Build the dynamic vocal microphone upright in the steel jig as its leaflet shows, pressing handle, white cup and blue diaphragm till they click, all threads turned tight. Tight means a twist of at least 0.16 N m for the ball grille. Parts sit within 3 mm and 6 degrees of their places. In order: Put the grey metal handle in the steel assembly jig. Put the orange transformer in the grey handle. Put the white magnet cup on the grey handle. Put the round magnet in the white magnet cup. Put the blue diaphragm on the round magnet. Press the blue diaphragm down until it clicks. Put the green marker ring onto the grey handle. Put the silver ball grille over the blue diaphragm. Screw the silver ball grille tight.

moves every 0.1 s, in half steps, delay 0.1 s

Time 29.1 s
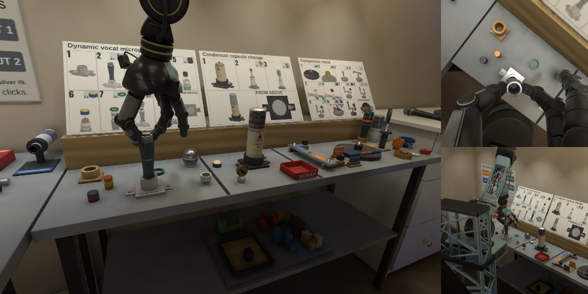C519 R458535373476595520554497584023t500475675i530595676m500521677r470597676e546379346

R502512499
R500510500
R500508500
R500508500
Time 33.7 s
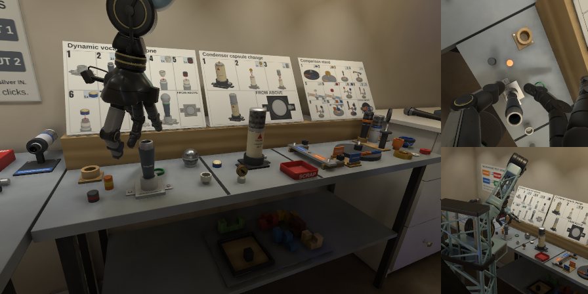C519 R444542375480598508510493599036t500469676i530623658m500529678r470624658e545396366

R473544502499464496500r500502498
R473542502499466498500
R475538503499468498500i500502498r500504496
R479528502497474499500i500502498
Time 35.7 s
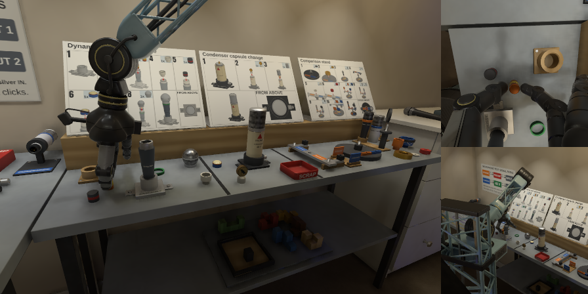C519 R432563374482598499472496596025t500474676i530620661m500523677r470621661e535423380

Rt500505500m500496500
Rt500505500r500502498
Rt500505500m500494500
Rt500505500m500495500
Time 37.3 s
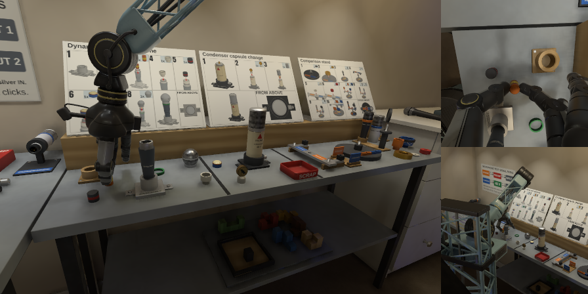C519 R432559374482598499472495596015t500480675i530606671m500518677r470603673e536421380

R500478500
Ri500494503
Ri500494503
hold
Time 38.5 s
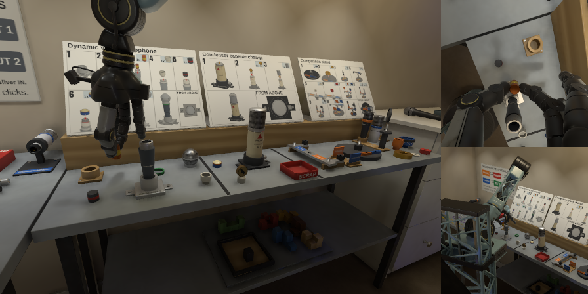C519 R441539372482598505500495600015t500480675i530595677m500518677r470602674e544402371

R555430493499540498500
R563452496499538498500
R570478502499534498500
R562500505499528498500
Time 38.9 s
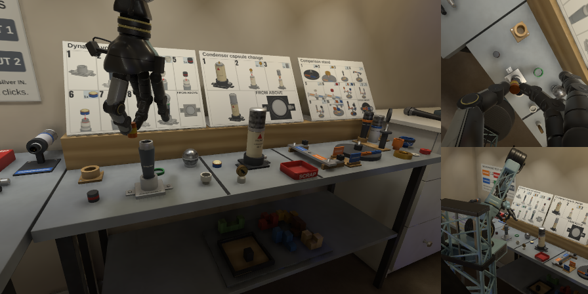C519 R453527371484598510527495596015t500480675i530595677m500518677r470602674e553386360

R545508504499520498500
R522506500
hold
hold
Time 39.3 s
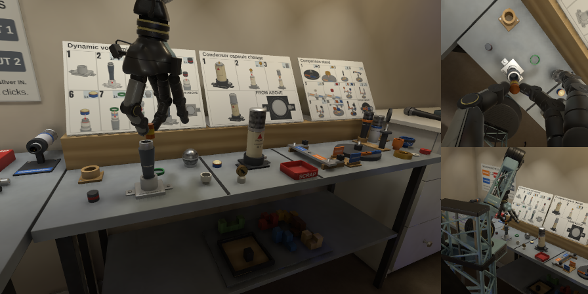C519 R461527372486598511539495592015t500480675i530595677m500518677r470602674e556382356

hold
hold
R496502501
R493504503e488502498
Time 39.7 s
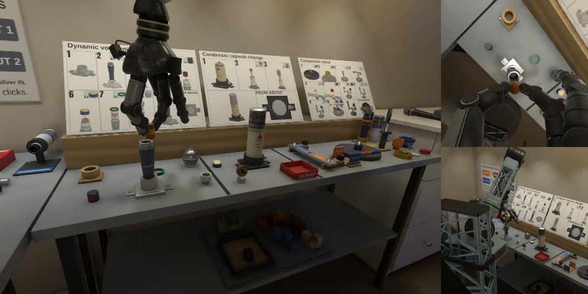C519 R461527372486598511538495592015t500480675i530595677m500518677r470602674e556382356

R491504504
R490502502
R491504506
R491504506
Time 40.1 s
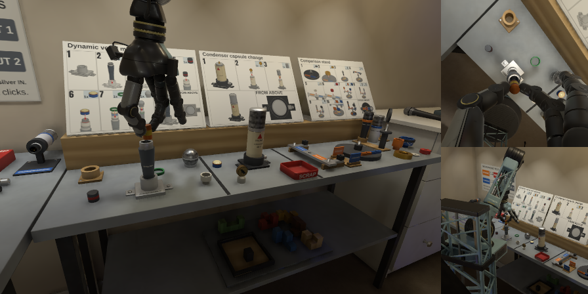C519 R459528373486598511538495592015t500480675i530595677m500518677r470602674e554382357

R493506503
R496508501
R498512501
R500512500
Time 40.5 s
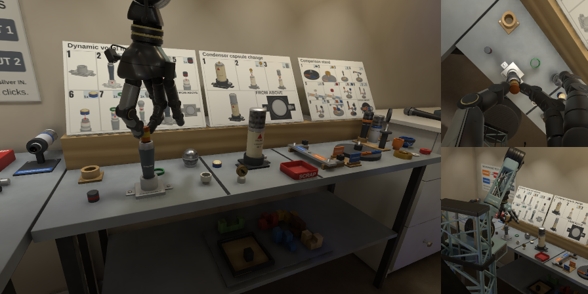C519 R458530374486598511538495592015t500480675i530595677m500518677r470602674e553384358

R500510500
R500508500
R500510500
R500510500
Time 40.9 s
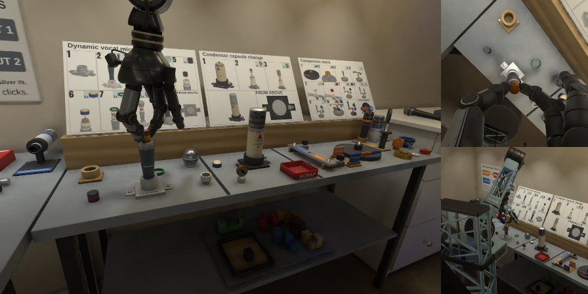C519 R458532374486598511538495592015t500480675i530595677m500518677r470602674e552385358

R500510500
R500508500
hold
hold
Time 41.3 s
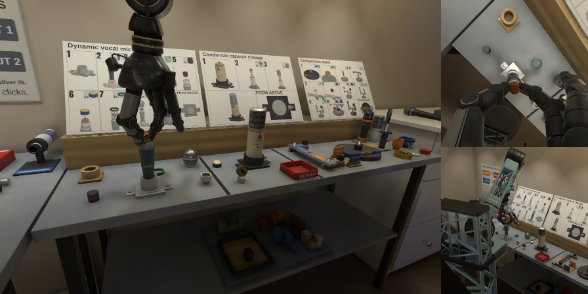C519 R458534373486598511538495592015t500480675i530595677m500518677r470602674e551386359

hold
Rt500507498m500490497r500505497
Rt500502499m500497499r500502499
Rt500499500m500501500r500501500
Rr500499501
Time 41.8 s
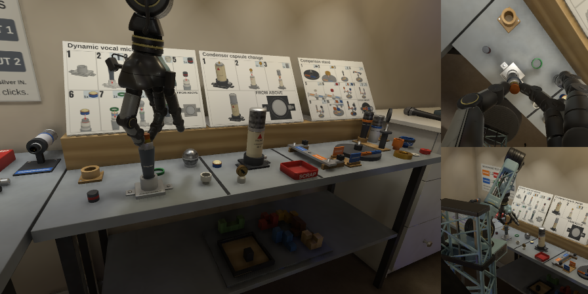C519 R458534373486598511538495592016t500480675i530595677m500519678r470604673e551386359

Rt500499500
Rt500499500m500500499
Rt500496500i500505497m500503500r500504498
Rt500495500m500505500
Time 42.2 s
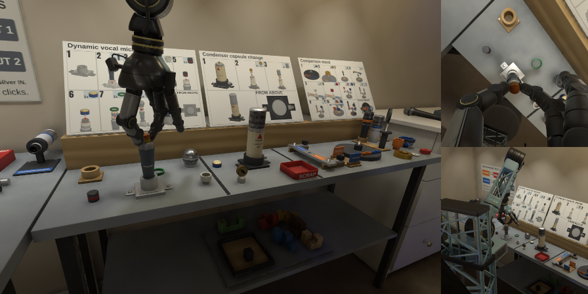C519 R458534374486598511538495592019t500478676i530595677m500520678r470601674e551386359

Rt500495500i500505498m500504500
Rt500497500i500509495m500502500r500507495
R504498499t500498500i500516490m500501500r500512491
R513490495t500495500i500516490m500505500r500512491
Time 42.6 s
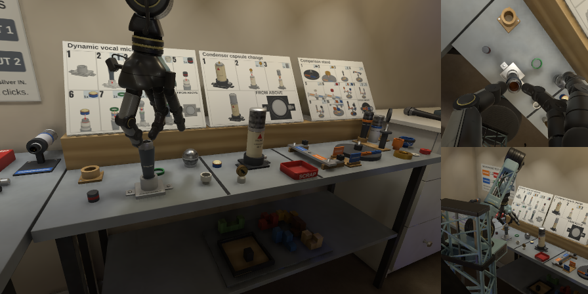C519 R458534374486598511538495592028t500473676i530601673m500524678r470607671e551386359

R530484490501500502500t500492500i500514490m500508500r500512490
R556494491502498506500i500511492m500508500r500509493
R579512494503496507500t500495500i500508494r500506495
R586536511503496507500i500505496
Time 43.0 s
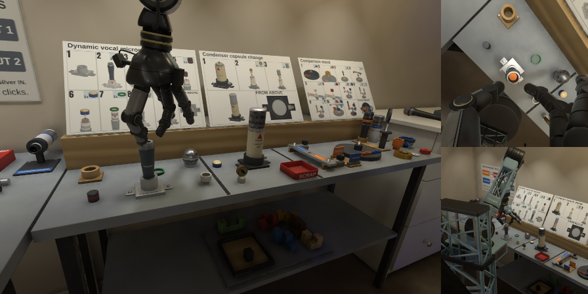C519 R464532372484598512538495592040t500467676i530619661m500531678r470621660e555382356

R581554526501496508500e514492497
R576566534502496510500r500503498e496502500
R570566535504496509500i500501499e478504494
R553548524r500502498e471504488
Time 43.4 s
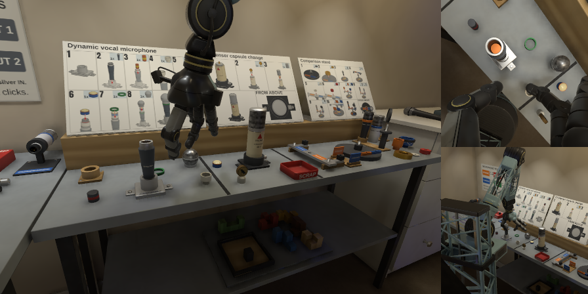C519 R481543377477597513535496594045t500465676i530624658m500533678r470622659e559379355

R531528513501498502500r500501499e473500485
R520516512503500501500e473500485
R518518512503500501500i500502498
R517518510501500502500
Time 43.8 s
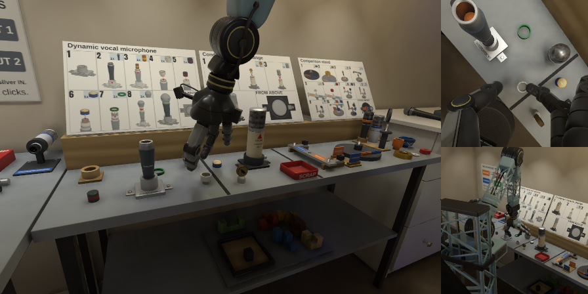C519 R489550381474596514534496594045t500465676i530623658m500533678r470625657e554380353

R518518508501500502500
R521518509503498501500
R522522513503498503500
R521518515
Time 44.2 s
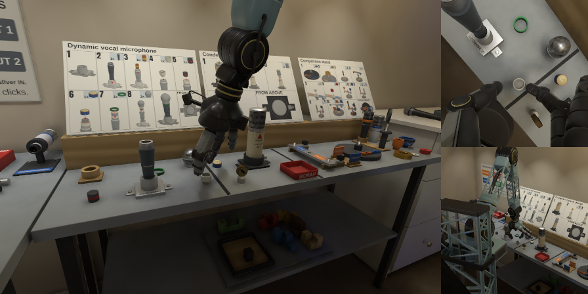C519 R493554382473595514533496594045t500465676i530623659m500533678r470625657e543380346

R513508512
hold
hold
hold
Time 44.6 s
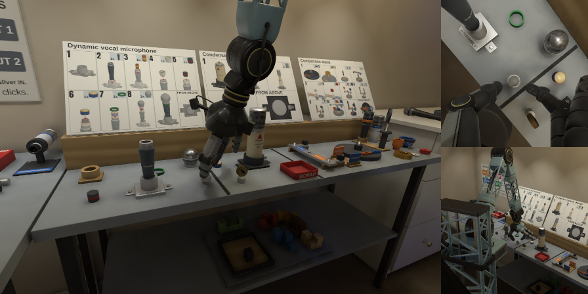C519 R496557384471595514533496594045t500465676i530623659m500533678r470625657e536382342

R493512503
R487524505t500502500i500502498m500499500
R486528503m500498500
R493524503t500507499i500499500m500490498r500496503
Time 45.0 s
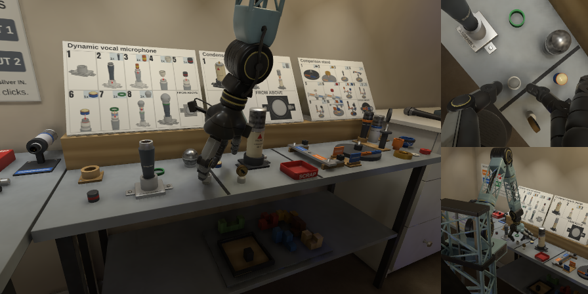C519 R494559385472595514533496594045t500465676i530623659m500533678r470625657e533384342

R499522503t500501500i500502498m500498500r500501500
R498520501t500506499i500502498m500493499r500499501
Rt500498500i500505496m500504501r500502498
Ri500505496m500503501r500501499
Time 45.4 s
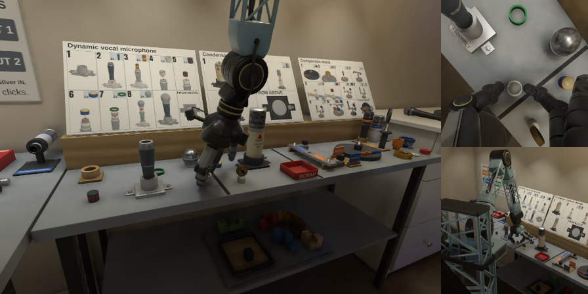C519 R493564385472595514533496594036t500469675i530620661m500528677r470624658e527389342

hold
R500500500t500501501m500499501
Rt500504500m500496500
Rt500504500m500495500
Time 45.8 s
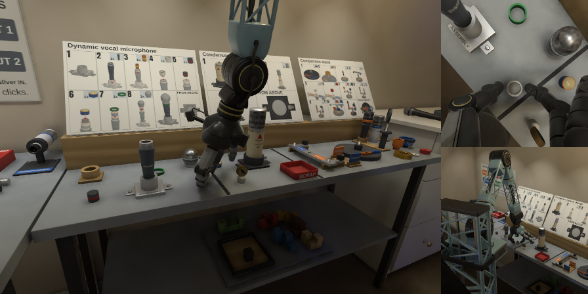C519 R493565385472595515533495594039t500467676i530623658m500530678r470624657e527389342

Rt500505500m500495500
Rt500505500m500495500
Rm500495500
Rt500505500m500495500
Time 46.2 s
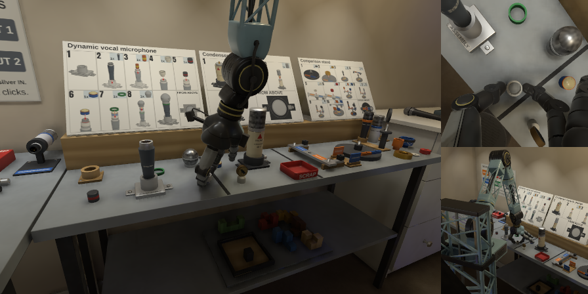C519 R493565385472595515533495594029t500472676i530623659m500524678r470624657e527389342

Rt500508497i500500499m500486495r500498502
Rt500518493i500497503m500472487r500494505
Rt500525489i500493506m500461480r500493506
Ri500492506r500492506
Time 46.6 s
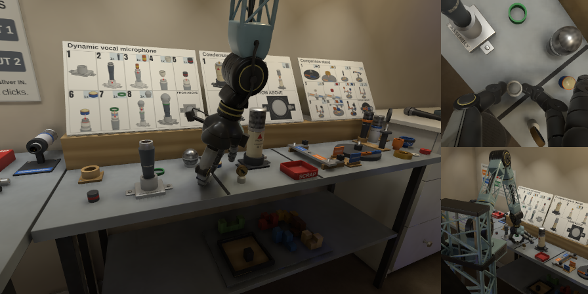C519 R493565385472595515533495594023t500475675i530620662m500522677r470621660e527389342

R500498500t500526489i500492506m500462481r500492506
R500494500i500493505r500492506
R500486500i500493505r500492505e515488500
R500480500i500494504r500492505e524482501
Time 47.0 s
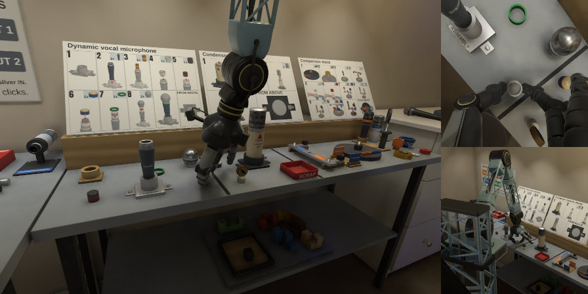C519 R493564385472595515533495594023t500475675i530611668m500522677r470612667e527389342

R502472499r500492505e536476503
R502468499i500499500r500492505e543474505
R500476500i500499501r500492504e532482505
Ri500498501r500493503e513494506
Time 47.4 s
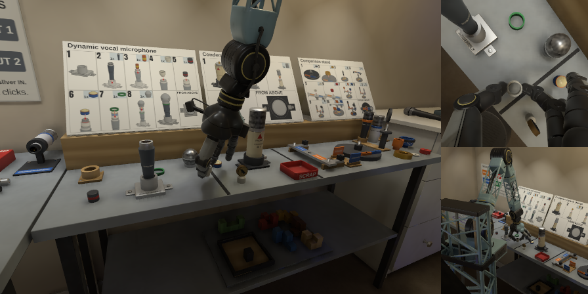C519 R493558385472595515533495594023t500475675i530606671m500522677r470602673e533384342

Ri500497502r500494503e503500503
Ri500501499e501500502
Re500500500
Re500500500
